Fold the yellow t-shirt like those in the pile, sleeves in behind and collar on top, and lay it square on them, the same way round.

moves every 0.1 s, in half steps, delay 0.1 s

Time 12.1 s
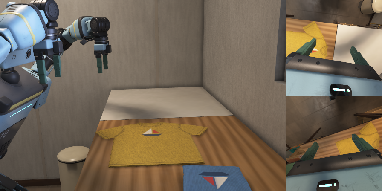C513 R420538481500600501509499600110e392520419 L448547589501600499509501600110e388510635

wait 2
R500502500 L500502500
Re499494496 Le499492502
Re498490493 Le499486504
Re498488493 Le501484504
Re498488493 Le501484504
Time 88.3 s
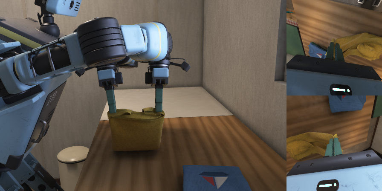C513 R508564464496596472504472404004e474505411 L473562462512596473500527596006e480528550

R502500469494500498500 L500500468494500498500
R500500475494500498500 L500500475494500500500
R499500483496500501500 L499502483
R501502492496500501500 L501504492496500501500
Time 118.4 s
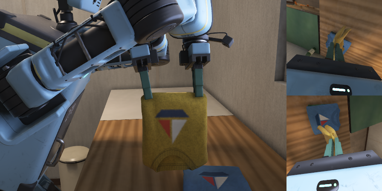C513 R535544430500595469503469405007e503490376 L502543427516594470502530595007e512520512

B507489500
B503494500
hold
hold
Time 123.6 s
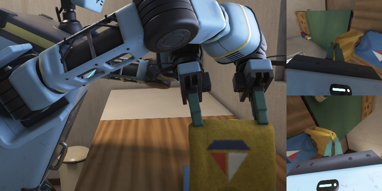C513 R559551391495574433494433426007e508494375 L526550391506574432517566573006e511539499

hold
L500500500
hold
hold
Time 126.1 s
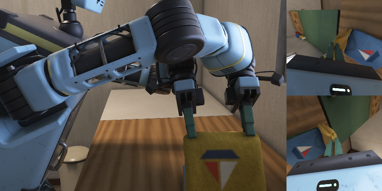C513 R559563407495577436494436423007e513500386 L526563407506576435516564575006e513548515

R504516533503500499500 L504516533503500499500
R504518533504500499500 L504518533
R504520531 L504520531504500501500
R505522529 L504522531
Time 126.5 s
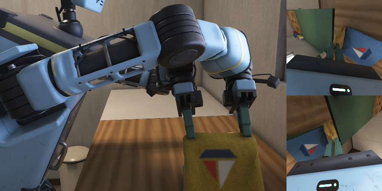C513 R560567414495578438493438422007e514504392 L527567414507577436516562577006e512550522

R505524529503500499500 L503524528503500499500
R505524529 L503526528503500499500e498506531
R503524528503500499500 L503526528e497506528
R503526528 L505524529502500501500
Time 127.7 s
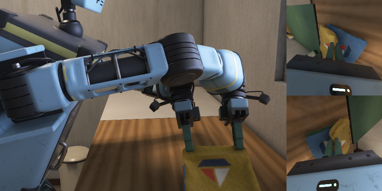C513 R562584432495582443493442418007e517516406 L529583432508580441516557580006e509557537

R503528524503500499500 L503526524
R504528525504500499500 L503528524504498499500
R502528526 L503530524
R503526524504500499500 L503528524502500501500
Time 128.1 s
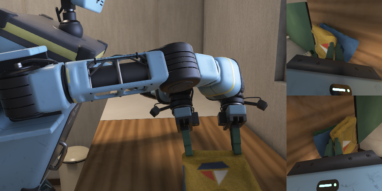C513 R562591438495583445493444417007e516522413 L530590438509582444515555582006e506561542

R503526522 L503526522502500501500
R504524520 L502522520504500499500
R503522518502500501500 L503520518
R502516513503500499500 L501516515
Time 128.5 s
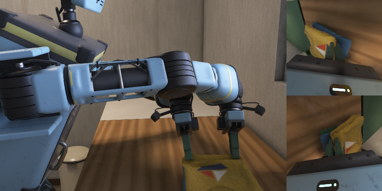C513 R563596442495584446493446416007e515527417 L530595442509583445515553583006e504562546

R501512511 L501512511502500501500
R502508507 L500508506
R501504503502500501500 L501506504
hold
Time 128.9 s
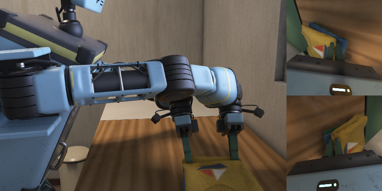C513 R563598444496585447493447416007e515529419 L530597444508584446515553584007e504563547

R500500500 L500500500
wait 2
R499502502 L499502502
R499502504498502499500 L500502506
R498504506 L499504508498502499500
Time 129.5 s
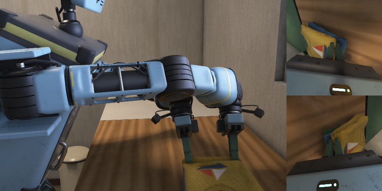C513 R563598444496585447493447415007e515529419 L530597444508584446515553584007e503563547

R498506506500502500500 L499504508498504499500
R498506506499504502500 L499504510500504500500
R500506506497504501500 L501504511500504500500e498494512
R500506506498502499500 L501504509
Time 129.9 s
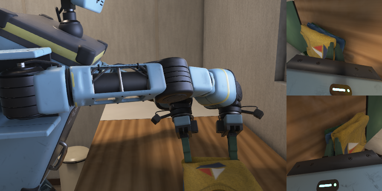C513 R563599445494584446491446416007e514532423 L530598446507583445518553583007e502563550

R499504504 L500502506500502500500
R500502500500502500500 L499502504
R500502500
hold
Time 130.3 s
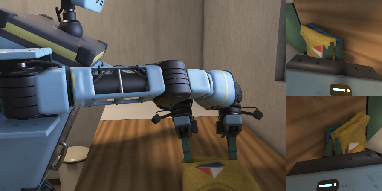C513 R563600446493584446490445417007e513532424 L530599447507583445519554582007e502563550

hold
R500500500500500500513 L500502500500500500514
hold
hold
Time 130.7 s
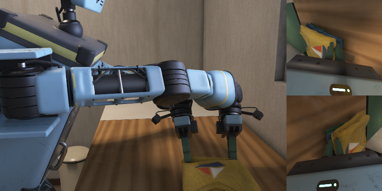C513 R563600446493584446489445417016e513533424 L530599447507583444519554582015e502563551

hold
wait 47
R499498502 L501498503
R501498504502500501500 L500496506502500501500
R501494509504500499500 L501494509504500499500
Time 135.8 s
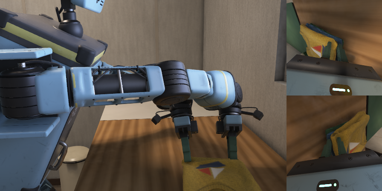C513 R563600446493584446489446417020e513532424 L530599448506583445519553582021e502563551

R501490511507500498500 L502490513507500498500
R502484513509500499500 L501486515507498498500
R502480513509498499500 L501480515509498499500
R502474513509498499500 L502476513509498499500
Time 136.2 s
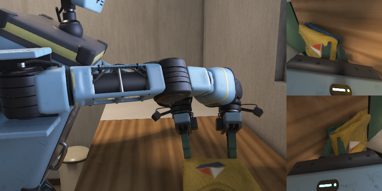C513 R563597448494586450489449414020e514530423 L531597450508585448519550585021e503561552

R500472513511500499500 L499472510508498501500
R499468510511500499500 L495468509510498501500
R497464508509498499510 L491464508509498499510
R495458509509498499500 L485458508509498499500
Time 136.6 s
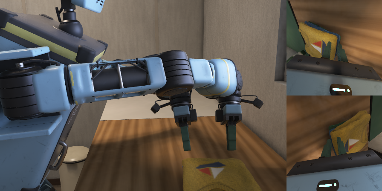C513 R563590451495590457490457410020e515523418 L530590453509589455517543589021e505555551

R493456508508500501520 L478456508509498499526
R494456506506500500500 L477454505507498498500
R493458502504498499519 L478456503504498499518e511466497
R491456501 L478458501504498501500
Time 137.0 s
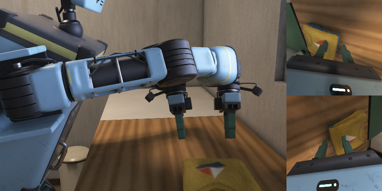C513 R562582453496592462490461408046e515518415 L526581454511591460516538591047e507550550

R491456503502498501518 L478458501502498501518
R491456503 L476456503
R489456503500500500518e493468496 L476456503500500500518e503488499
R489460501e492468497 L477460501e505476497
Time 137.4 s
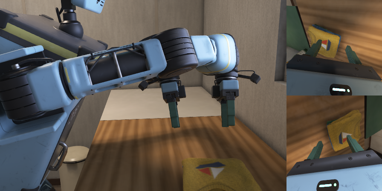C513 R560571453496593463491463408084e514510412 L520570455511592461515537592085e509543549

R489466501500498500519 L479466499499498502518
R491474501 L483474501
R494478500 L489480501
R498488499 L494488500
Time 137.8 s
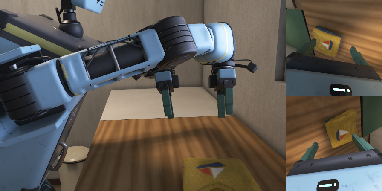C513 R557564453497593463492463407110e513506411 L516564455511592461514537592110e510539549

R500496500
hold
L499500502
hold
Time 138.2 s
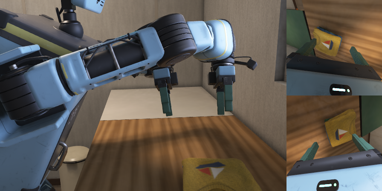C513 R557563453497593463492463408110e513506412 L516562455511592461514537592110e510539549

L500500500
hold
hold
hold
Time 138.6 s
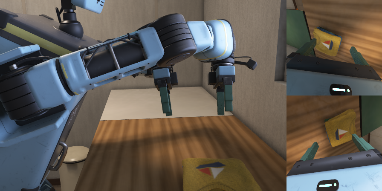C513 R557563453497593463492463408110e513506412 L516562455511592461514537592110e510539549

hold
hold
hold
hold
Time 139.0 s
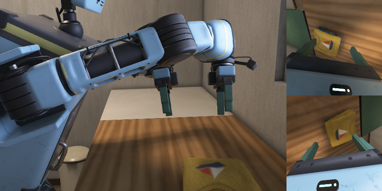C513 R557563453497593463492463408110e513506412 L516562455511592461514537592110e510539549

done
